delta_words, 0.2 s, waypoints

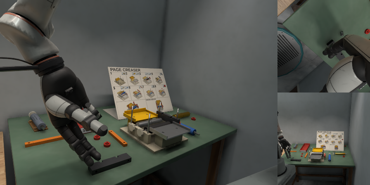R -84 205 362, 78 51 -35, -23 77 60, 136, tips 21 -16 175, 33 146 178, 9 149 178, -14 57 94, -31 55 84. Base. Camera 335, 2 20 98, 100 -8 0

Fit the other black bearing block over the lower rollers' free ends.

R right 3 down 5 away 19 tipaway 10 cw 14 tipleft 1t500500500i500501500m500500500r500500500l500500500 B499500500
